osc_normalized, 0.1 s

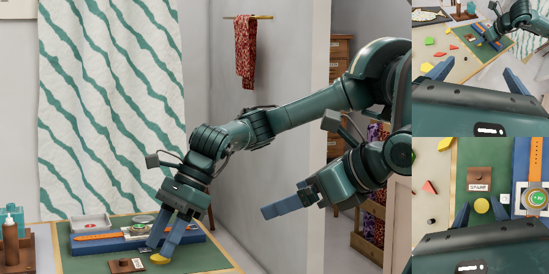R 580 -86 29, 50 14 -86, 26 -97 0, 47. L 413 112 161, 55 -69 -48, -75 -65 8, 110. Base. Camera 770 961 433, -25 -95 -19, -97 26 -1

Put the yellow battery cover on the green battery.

[-0.001, 0.001, -0.025, 0.000, 0.000, 0.000, 0.14, 0.000, 0.000, 0.000, 0.000, 0.000, 0.000, -1.00, 0.000, 0.000, 0.000]
